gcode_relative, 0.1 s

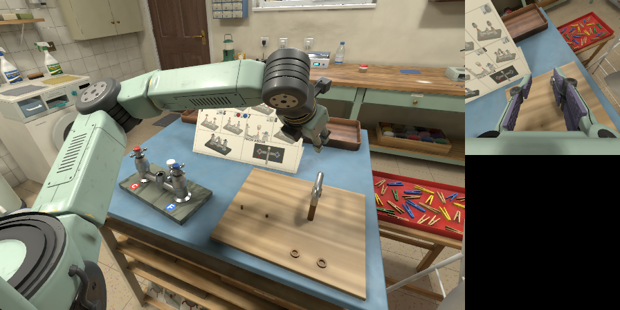R 732 -233 229, 67 -18 -72, -39 -91 -14, 39. Base. Camera 216 -256 508, 76 35 -56, 40 -92 -4

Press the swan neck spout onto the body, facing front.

G91 G1 X0.4 Y-10.6 Z-16.1 A-0.8 B3.9 C5.9 S39.4
